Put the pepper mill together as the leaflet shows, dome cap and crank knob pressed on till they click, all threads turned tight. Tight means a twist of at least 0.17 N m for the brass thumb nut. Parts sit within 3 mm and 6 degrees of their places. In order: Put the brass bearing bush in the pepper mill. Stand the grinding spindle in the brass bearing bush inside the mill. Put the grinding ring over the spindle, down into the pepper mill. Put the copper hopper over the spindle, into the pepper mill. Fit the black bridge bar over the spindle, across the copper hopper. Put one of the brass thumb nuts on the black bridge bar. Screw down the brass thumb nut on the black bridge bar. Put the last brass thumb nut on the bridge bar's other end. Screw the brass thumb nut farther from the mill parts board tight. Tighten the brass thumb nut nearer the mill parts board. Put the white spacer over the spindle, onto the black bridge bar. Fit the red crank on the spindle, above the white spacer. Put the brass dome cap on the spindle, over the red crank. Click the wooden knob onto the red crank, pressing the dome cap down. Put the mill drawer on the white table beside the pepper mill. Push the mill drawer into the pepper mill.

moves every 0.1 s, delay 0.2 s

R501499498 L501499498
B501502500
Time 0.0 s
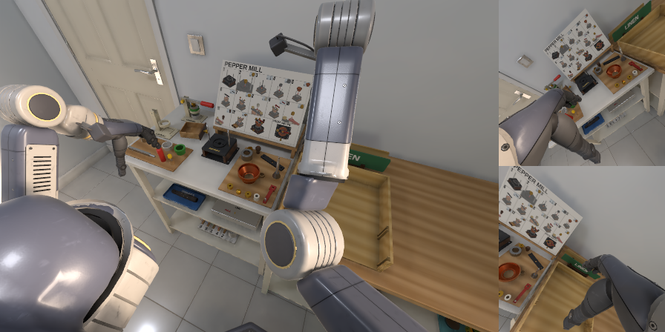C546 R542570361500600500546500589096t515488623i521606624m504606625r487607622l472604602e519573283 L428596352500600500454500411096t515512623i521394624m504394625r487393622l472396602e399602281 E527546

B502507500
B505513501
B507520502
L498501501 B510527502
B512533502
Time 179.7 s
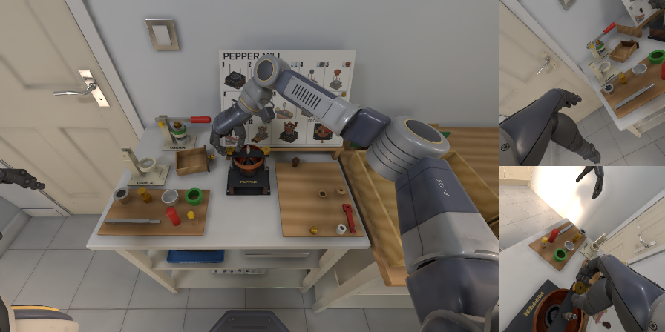C549 R487605360501600500404501471026t516526624i524567626m506567625r490540566l479539559e560564317 L381594306500600500499500400096t515512623i521394624m504394625r487393622l472396602e386600231 E500549

R502499498500485499500t499501500
hold
Rt499502500
hold
Rt500502500
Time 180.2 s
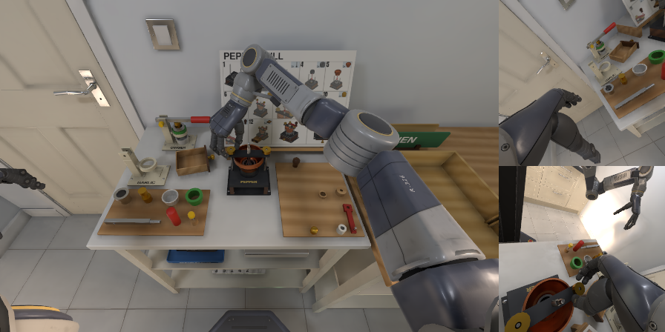C549 R487605360501600500421501438027t515525624i524567626m506567625r490540566l479539559e549561318 L381594306500600500499500400096t515512623i521394624m504394625r487393622l472396602e387600231 E500549

Rt500501500i500495500m500496500
R500499499501501501500t501500500
R501499499501502501500i500494500m500495500
R502500498500503500500i500494500m500495500
R501500498500504500500i500499500m500495500e506498500
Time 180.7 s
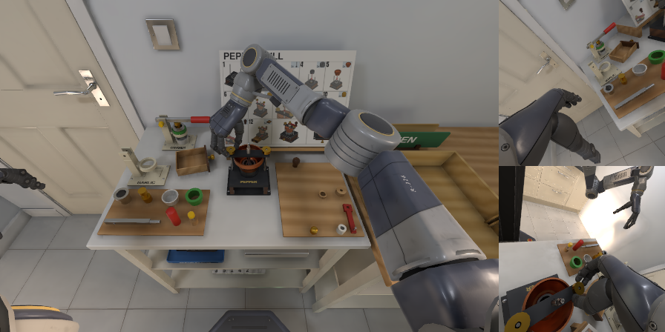C549 R487605360501600501420501440022t515526624i524562626m506563625r490540566l479539559e550561318 L381594306500600500499500400096t515512623i521394624m504394625r487393622l472396602e387600231 E500549

R501499499500509500500m500495500
R502499499500516500500t501507499i499496499m500499499
R502500500500529500500t501515496i498491497m500496497r500500498l500500498
R502500500500542500500t502519495i498489497m500493496r500500497l501500497e547506494
R502499499500548501500t503520494i498489496m500491496
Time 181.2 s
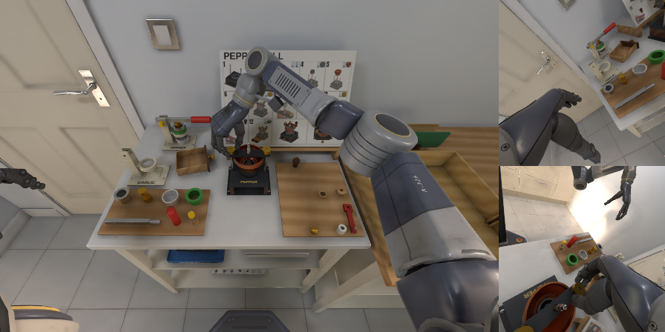C549 R487605360502600500407502464019t514526624i524560626m506560625r490540566l478539559e561563317 L381594306500600500499500400096t515512623i521394624m504394625r487393622l472396602e387600231 E500549

R502499499500548501500t503521494i498488496m500490496r500500497l501501497e537491492
R501499499500545501500t504522493i498487495m499489495r500500497
R501499498500542500500r500500497l500500498
R501499498500541500500r500500497l500500498e505469497
R501499498500541500500e497472499
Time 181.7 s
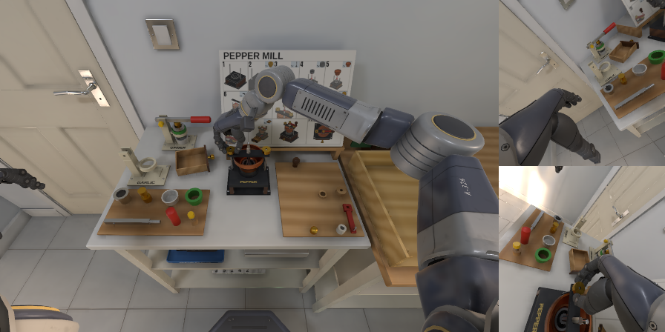C549 R487605361501600499412502547017t513528624i525559626m506560625r491540561l479540555e579557313 L381594306500600500499500400096t515512623i521394624m504394625r487393622l472396602e386600231 E500549

R501499498500541500500t505522493r500501497l500501498
R501499498500543500500
R501499498500546499500
R501499498500548499500t505521493r499501499l500501499e460488507
R501499498500549499500
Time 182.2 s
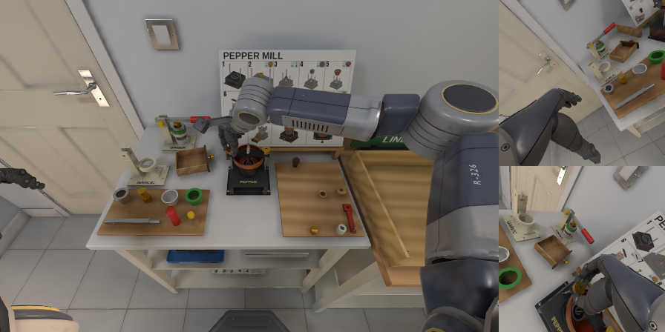C549 R487605361500600498473502596017t514528624i525560626m506560625r491541557l479541552e571545314 L381594306500600500499500400096t515512623i521394624m504394625r487393622l472396602e386600231 E500549

R501499498500549499500e452496504
R500499498500549499500r500502499
R500499498500549499500
R501499498500549499500e450510497
R501499498500549499500
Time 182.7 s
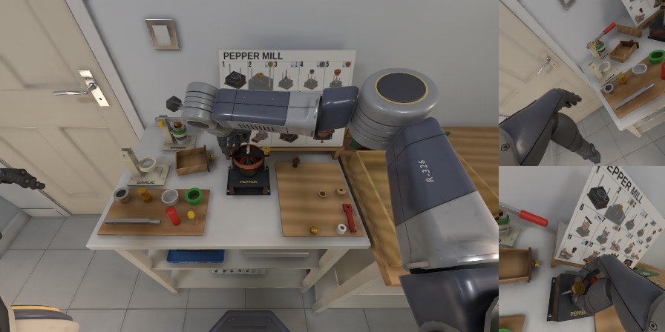C548 R488605361498600499561502580017t514528624i525560626m506560625r490543556l478542551e547545317 L381594306500600500499500400096t515512623i521394624m504394625r487393622l472396602e386600231 E500549

R500499498499544500500
R500499498499527500500
hold
hold
hold
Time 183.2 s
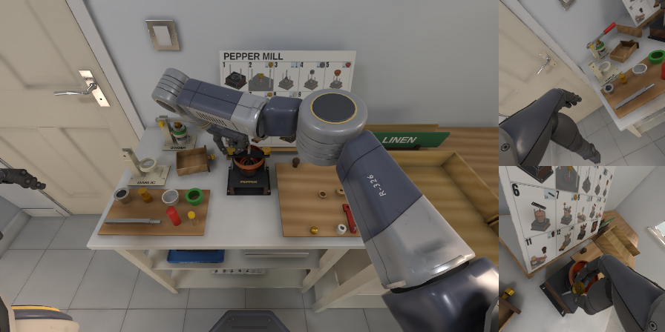C548 R488605361498600500595502531017t514528624i525560626m506560625r490543556l478542551e531550314 L381594307500600500499500400096t515512623i521394624m504394625r487393622l472396602e387601231 E500549

R500499499500498500500t504515496i498490497m500493497
R500499499500493500500t501504499i499497499m500498499
R500499499500477500500t500499500i500501500m500501500e519490504
R500499500500459500500t499498500i500502500m500502500
R500499499500450500500t500497500i500503500m500503500
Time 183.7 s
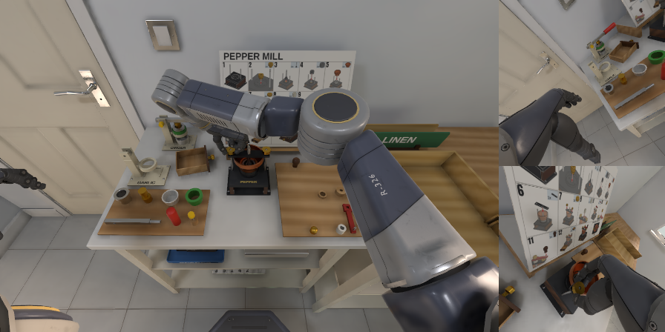C548 R488605361499600500589501546019t515527624i525561626m506561625r490543556l478542551e535548315 L381594307500600500499500400096t515512623i521394624m504394625r487393622l472396602e387600231 E500549

R500498498500449500500t500496500m500503500e548488503
R501499498500450501500t500499500i500502500
R501499498500450501500t500501500i500502500m500502500e548497498
R500499499500450500500i499503500m500502500r500499502l500499504
R500499499500451500500t500502500r500498506l500499503e542507494
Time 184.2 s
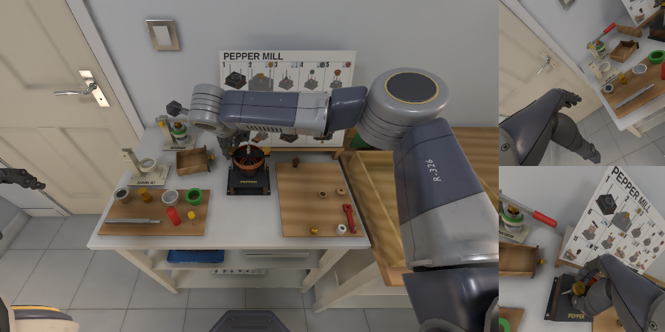C548 R487605361500600499514501599026t514524624i525565626m506565625r490543556l478542551e561543316 L381594306500600500499500400096t515512623i521394624m504394625r487393622l472396602e387601231 E500549

R500500499500454501500m501501500r500499504l501498506
R501499499500456501500m501501500r500497504l501499504e529512494
R501499499500458501500r500498504l500500503
R501499500500460500500l500500502
R501500500500460500500e503528501
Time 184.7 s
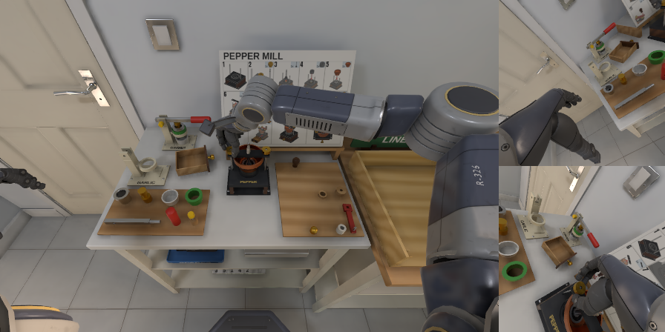C548 R487605360501600499433502574026t515526624i524567626m506567625r490539563l479540558e578549313 L381594306500600500499500400096t515512623i521394624m504394625r487393622l472396602e386600231 E500549

R501500500500459500500r500501501
R501500499500458500500r500501501
R501500498501455500500r500501501
R501500498501451500500
R501500498500452500500r500500501
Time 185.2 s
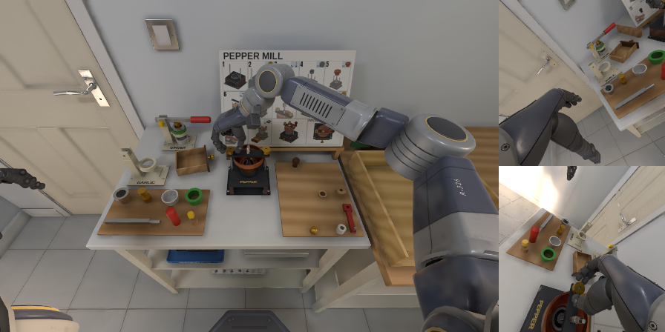C549 R487605360502600500400502504026t515526624i524567626m507567625r490540565l479539559e572563315 L381594306500600500499500400096t515512623i521394624m504394625r487393622l472396602e386600231 E500549

R501500498500456500500l500500501
R501500499501464500500
R501499499501480500500t500501500
Rt501501500
Rt501502500
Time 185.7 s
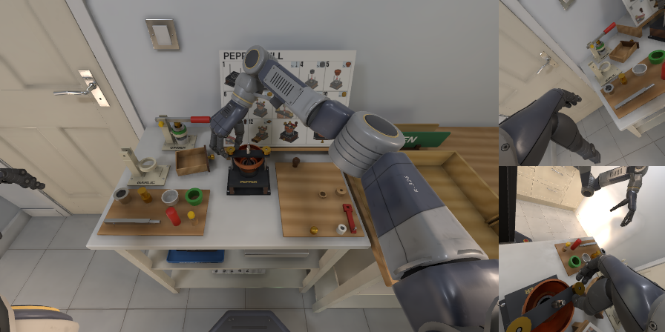C549 R487605360500600500421500439027t515525624i524567626m507567625r490540566l478539560e549562318 L381594306500600500499500400096t515512623i521394624m504394625r487393622l472396602e387600231 E500549

hold
hold
Rt500502500i500496499m500498500
R501499498500502500500t500500501i500493499m500495500
R501499498500503500500t500499500i500494500m500495500
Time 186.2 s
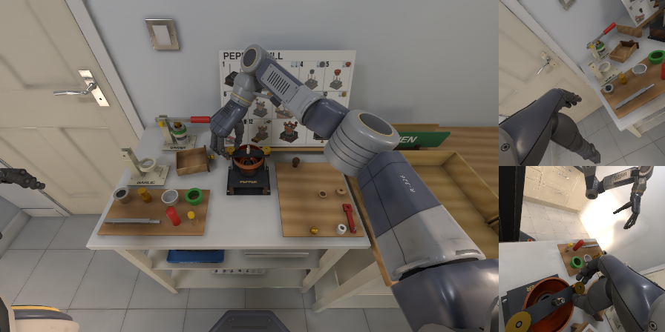C549 R487605360501600500421501439025t515526624i524566626m507567625r490540566l478539560e549561318 L381594306500600500499500400096t515512623i521394624m504394625r487393622l472396602e387600231 E500549

R501499498500504500500i500496500m500495500e506497500
R501500499500509500500t500501500i500501500m500495500
R502499499500516500500m500495500
R502499499501529500500t501510498i499495498m500497498r500500499l501500499
R502500500501542500500t502517495i498491497m499494496r500500497l501500497
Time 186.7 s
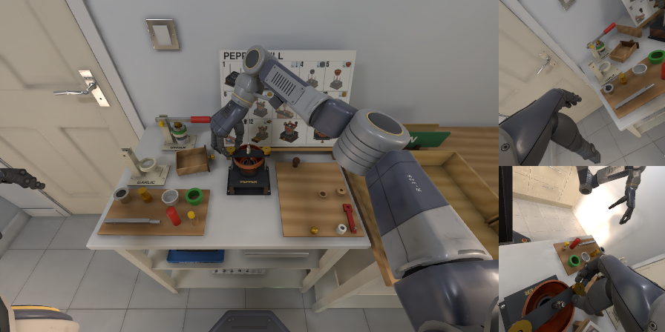C549 R487605360502600500413501452021t514525625i524562625m507560626r490540566l478539560e556562318 L381594306500600500499500400096t515512623i521394624m504394625r487393622l472396602e387600231 E500549

R502499499500548501500t503524492i498488496m499490494e546500492
R502499499500548501500m499489495r500500497l501500497
R501499499500545501500i498488496r500500497
R501498498500542501500r500500497l500500498e516476495
R501498498500541500500r500500497l500500498
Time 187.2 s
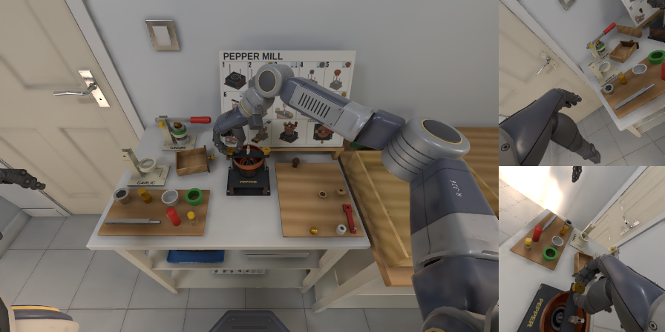C549 R487606361502600499406502533017t514529624i524561625m506560625r490540562l479539556e577561314 L381594306500600500499500400096t515512623i521394624m504394625r487393622l472396602e387601231 E500549

R501499498500541500500
R500499498500541500500t505520494i498487496r500501497l500501498e488480502
R501499498500543500500
R501499498500546499500
R500499498500548499500r499501499l500501498e460487507
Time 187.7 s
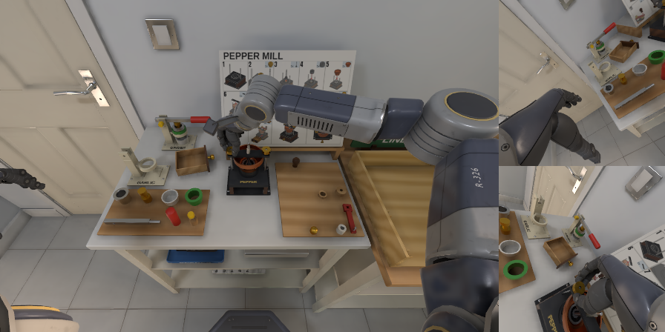C549 R487605361500600498456502590017t514529624i524561625m506560625r491540558l479540553e575548314 L381594306500600500499500400096t515512623i521394624m504394625r487393622l472396602e386600231 E500549

R500499498500549499500
R500499498500549499500e452496504
R500499498500549499500r500501499
R500499498500549499500
R500499498500549499500e450508496
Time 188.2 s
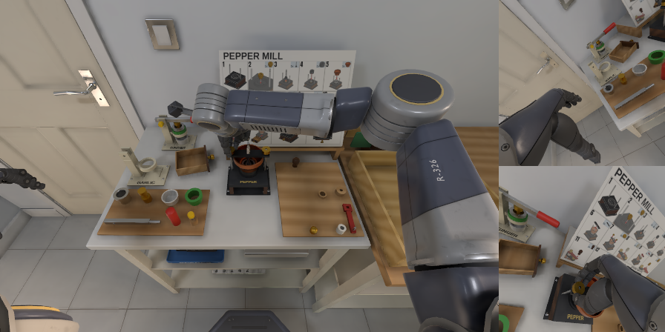C549 R488605361499600498545502589017t514528624i524560625m506560625r490542557l478541551e552545317 L381594306500600500499500400096t515512623i521394624m504394625r487393622l472396602e386600231 E500549

R500499498500549500500
R500499498500544500500
R500499498500526499500
R500499499500509499500
hold
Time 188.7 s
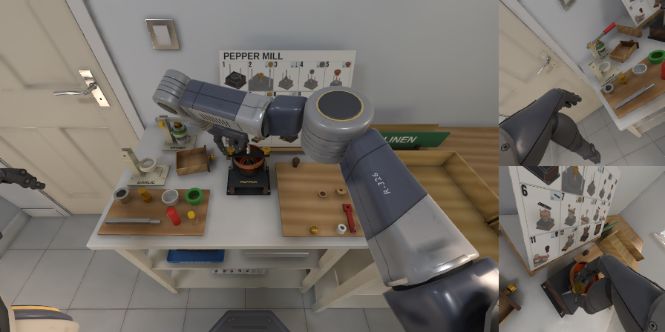C548 R488605361499600500595501533017t514528624i524560625m506560625r490542556l478541551e531550314 L381594307500600500499500400096t515512623i521394624m504394625r487393622l472396602e387600231 E500549

R501499499
hold
hold
R500499499500499500500t502513497i499492498m500494498r500501499
R500499499500494501500t501504499i500498499m500498499r500501500
R500499500500476501500t500499500i500501500m500501500r500499500e521491505
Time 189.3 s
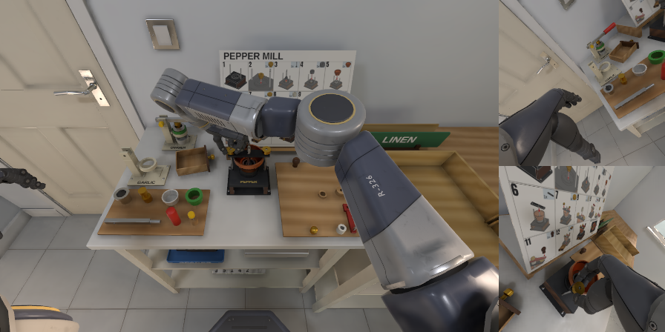C548 R488605361499600500595501531017t514528624i524560625m506560625r490542556l478541551e530550314 L381594307500600500499500400096t515512623i521394624m504394625r487393622l472396602e387600231 E500549

R500499500500458500500t500498500i500502500m500502500r500499500
R500499499500451500500t500497500i500503500m500503500
R500499498500450500500t500497500e547489503
R500499498500449500500t500498500m500502499
R501499499500449500500t500501500e548497498
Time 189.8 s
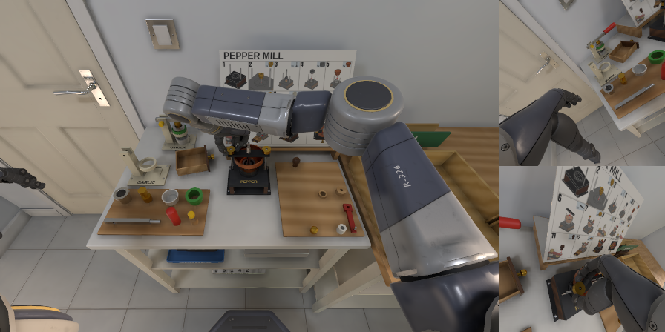C549 R487605361499600499558501581024t514525624i524564626m506564626r490542556l478541551e550545317 L381594306500600500499500400096t515512623i521394624m504394625r487393622l472396602e386600231 E500549

R501499499500450500500i500503500m500503500r500499502l500500502
R500499499500451501500l500499503e543508494
R500500499500454501500r500499506
R501499499500457501500r500499504l501498505e528511494
R501499499500458500500t501501500l500500503
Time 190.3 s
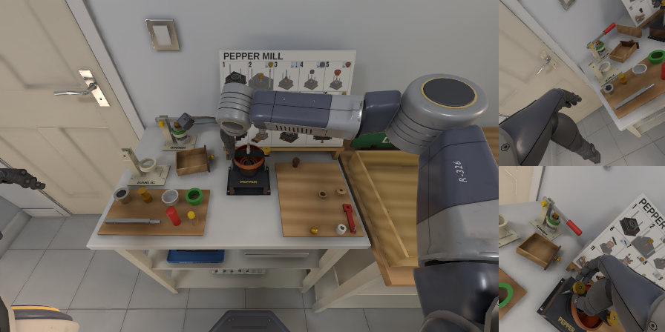C548 R487605361501600499468502595027t514525624i524567626m506567625r490541558l478541553e573547314 L381594306500600500499500400096t515512623i521394624m504394625r487393622l472396602e386600231 E500549

R501499500500459500500r500500502l500500503
R501500499500460500500r500500502l500500502
R502500499500459500500r500500502e494527503
R501500499500458500500r500500502l500500501
R501500499501455500500r500500502l500500501
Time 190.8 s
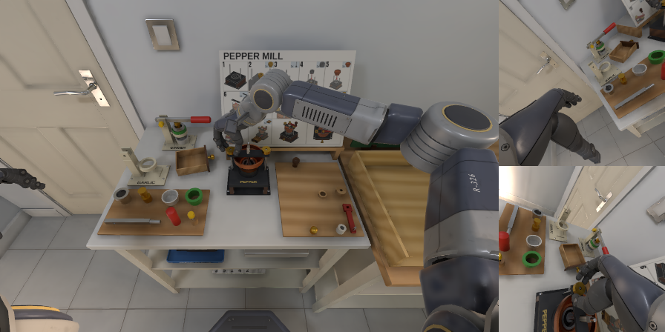C549 R487605360502600499410502544026t515526624i524568626m506567625r490540563l478540558e578559314 L381594306500600500499500400096t515512623i521394624m504394625r487393622l472396602e386600231 E500549

R501500498501451500500
R501500498500452500500l501499501
R500500498500456500500
R501500499501464500500
R501499499501480500500t499501500
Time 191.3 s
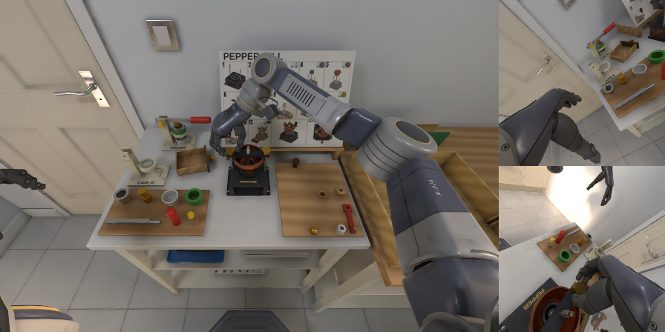C549 R487606360501600500408501460026t516526624i524568626m506567625r490540566l479539560e556564318 L381595306500600500499500400096t515512623i521394624m504394625r487393622l472396602e387601231 E500549

hold
hold
hold
hold
Rt500503500i500497500m500499500
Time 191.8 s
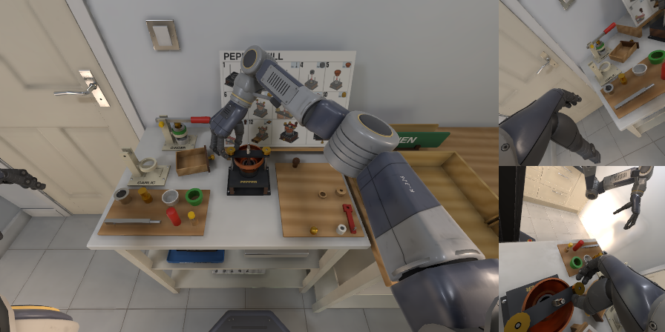C549 R487606360501600500421501438027t515526625i524568626m506567625r490540566l479539560e549562318 L381594306500600500499500400096t515512623i521394624m504394625r487393622l472396602e387601231 E500549

R501499498500502500500t500506500i500494500m500495500
R502499498500503500500t500501500i500494500
R501499498500504500500i500494499m500495500
R501499498500509500500i500498499m500495500e512501501
R501500499500516500500m500495500
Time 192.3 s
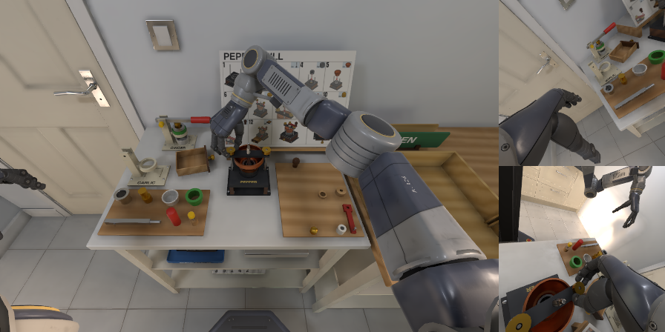C549 R487605360501600500419501441021t514527625i524562626m506563625r490540566l479539560e551562318 L381595306500600500499500400096t515512623i521394624m504394625r487393622l472396602e387601231 E500549

R502500500500529500500t501506499i499498500m500499500
R502499500500542500500t502516496i498494498m500496497r500501498l500501498e548505494
R502499499501548501500t503523493i498490497m500492495r500500497l500500497
R502499498501548501500t504524492i498488496m500489495l501500497e539493491
R501498498500545501500i498487496m499489495r500500497l501500497
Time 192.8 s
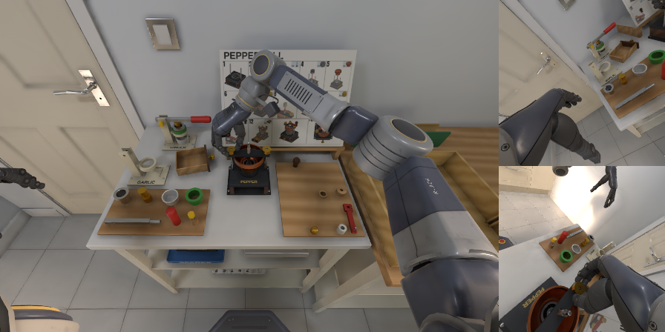C549 R487605360502600500401502490018t513528624i524561625m506561625r490540565l479539559e571564315 L381594306500600500499500400096t515512623i521394624m504394625r487393622l472396602e386600231 E500549

R500498498500542501500m499488495r500500497e516476495
R500498498500541500500r500500497l500500498
R501498498500541500500t506522493r500500497l500500498
R500499498500541500500e489481502
R500499498500543500500r499501498l500501498
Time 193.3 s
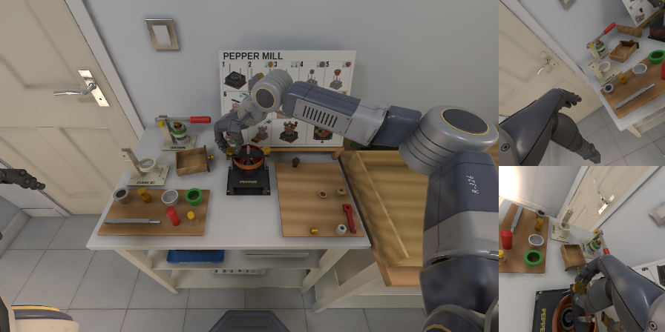C549 R487605361501600498425502566016t512529624i524561626m506560625r491540560l479539554e578552313 L381594306500600500499500400096t515512623i521394624m504394625r487393622l472396602e386600230 E500549

R500499498500546500500
R500499498500548499500e460486507
R500499498500549499500t506522493r500501499l500501499
R500499498500549499500e452496504
R501499498500549499500
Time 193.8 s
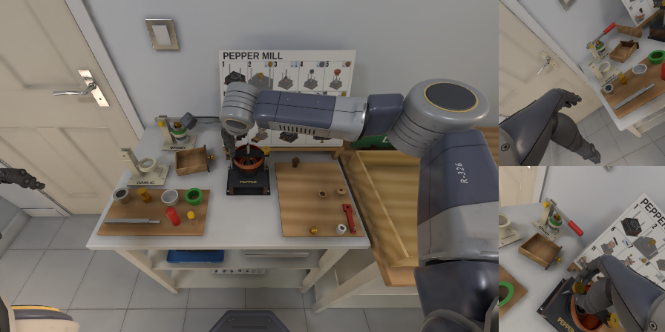C549 R487606361499600498500502600016t513529624i524561626m506560625r490540558l479540552e562545316 L381594306500600500499500400096t515512623i521394624m504394625r487393622l472396602e386600231 E500549

R501499499500549499500t507522493r500501499l500501499
R500499499500546499500e452509497
R500499498500534499500
R500499498500522500500r499501499
R501499499500518500500
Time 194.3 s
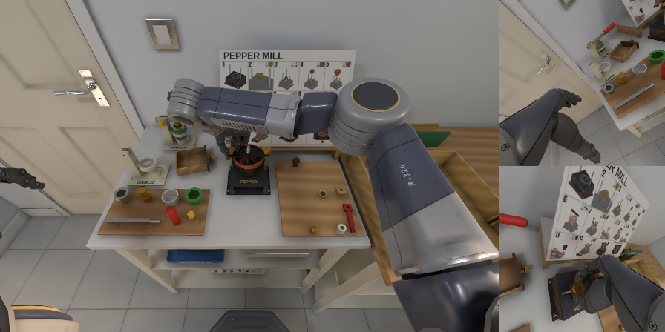C548 R488605361499600499577501564016t513529624i524560626m506560625r490542556l478542551e540548316 L381594307500600500499500400096t515512623i521394624m504394625r487393622l472396602e387600231 E500549

R501499499500517500500
R500499499500516500500
R500499499500515500500
R501499498500509500500t509523493i497487495r500501500
hold
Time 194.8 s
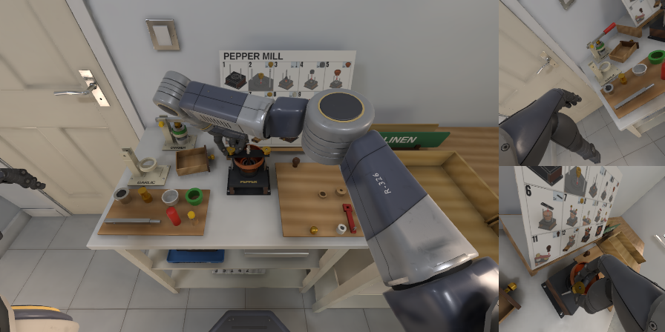C548 R488605361499600500593501536016t512529624i524560626m506560625r489542556l478542551e531551315 L381594307500600500499500400096t515512623i521394624m504394625r487393622l472396602e387600231 E500549

hold
Rt506516495i498491497m499492496
Rt502505499i500497499m500498499
Rt500499500i500501500m500501500
Rt500498500i500502500m500502500
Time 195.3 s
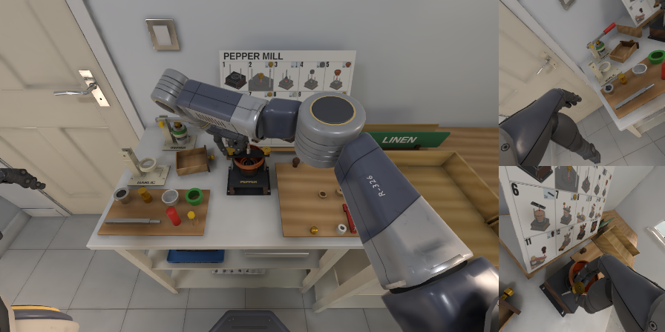C549 R488605360499600500595501532018t513528624i524561626m506561626r490543556l478542551e531551314 L381594306500600500499500400096t515512623i521394624m504394625r487393622l472396602e387600231 E500549

Rt500497500i500503500m500503500
Rt500496500i500505500m500505500r500499500
Rt501498500i500505500m500506500r500500503l500500503
Rt502500500m500506500r500499505l501498505
Rr501497505l501497506
Rt502501500r500498505l500499503
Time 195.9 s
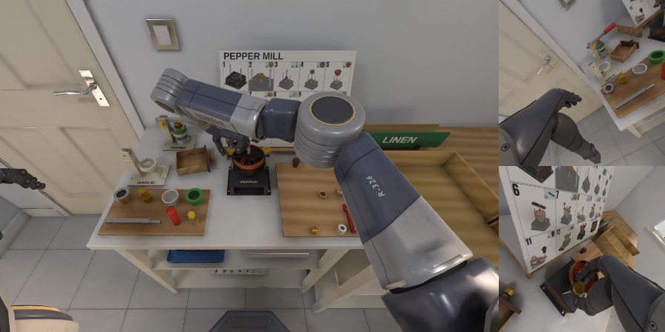C549 R488605360499600500595501532028t513524624i524567626m506567626r490543558l478542552e531551314 L381594306500600500499500400096t515512623i521394624m504394625r487393622l472396602e387600231 E500549

R502499499500499500500t501501500m500502500r500499505l500500502
R502499499500495500500r500501503l500500502e503495500
R502499499500486500500r500500502
R501499500500471501500r500500501
R500499500500459501500m500499500l501500501
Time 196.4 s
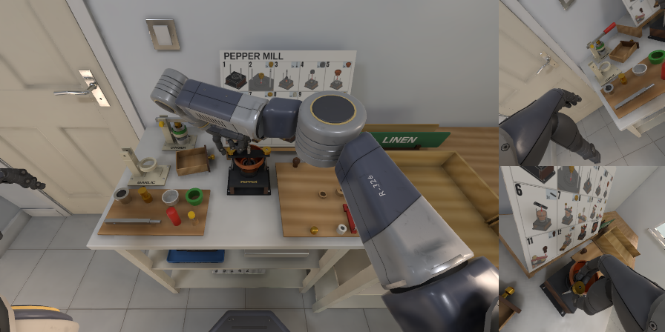C549 R488605361499600500593501537029t515525624i524568626m507570625r490541565l478540558e533549315 L381594306500600500499500400096t515512623i521394624m504394625r487393622l472396602e387600231 E500549

R501499499500454500500m500498500e542490505
R501499499500453500500m500498500
R500499498500453501500e544494500
R500499498500453501500
R500499499500453500500e544501495
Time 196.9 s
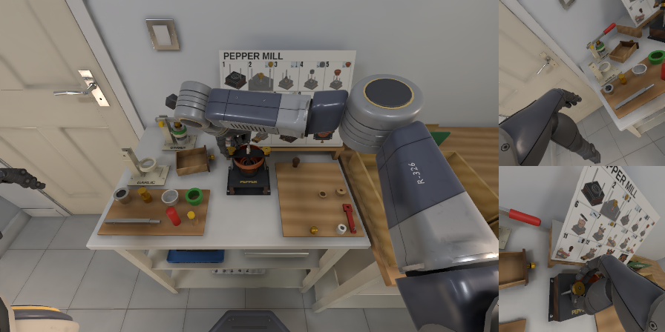C548 R488605361500600498538502593028t515525624i524568626m507568625r490540566l479540559e556545317 L381594306500600500499500400096t515512623i521394624m504394625r487393622l472396602e387600231 E500549

R500500499500453500500
R500499499500454501500
R501499499500458501500e527517495
R501499500501475501500
R501499500501492501500
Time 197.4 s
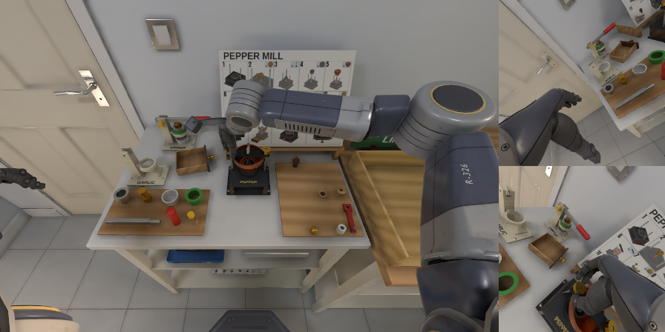C549 R487605360501600498452502588028t515525624i524568626m507568625r490540566l479540559e576550314 L381594306500600500499500400096t515512623i521394624m504394625r487393622l472396602e386600231 E500549

hold
hold
Rt500504500i499495500m500496500
Rt500505500i499494500m500495500
R501500499499501500500t500505500i500494500m500495500
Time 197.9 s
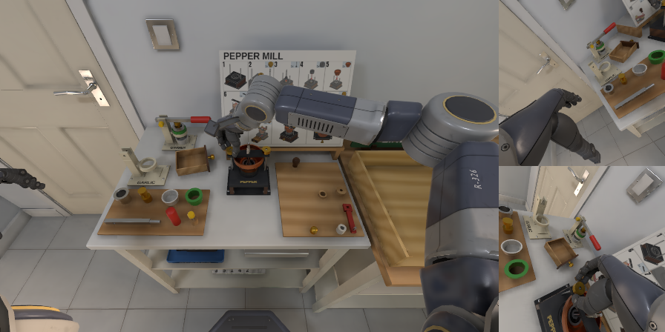C549 R487605361501600499440501580027t515526624i524568626m507568625r490540566l479540559e577551313 L381594306500600500499500400096t515512623i521394624m504394625r487393622l472396602e387600231 E500549

Rt500499500i500494500m500495500
R501499499500502500500t500502499i500498499m500499499
R501499499500503500500t501513497i499494498m499496498r500500499l500500499
R501500498500508500500t502523493i498490496m499492496r500500497l500500497
R501499499501513500500t503528490i498487495m499488495e493491501
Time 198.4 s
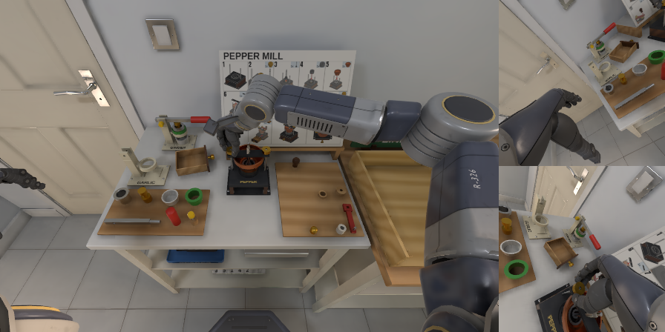C549 R487605361501600498442502581020t515527624i524562626m507563625r490540566l479540559e577551314 L381594306500600500499500400096t515512623i521394624m504394625r487393622l472396602e387600231 E500549

R501499500501515500500r500500497l501500498
R501499500500515500500t506527490i497486495m500487495r500500497l501501498
R502499500500515500500m500488495l501501498
R502499500500515500500t509527490r500500497l500500498
R502499500500512500500l500500498
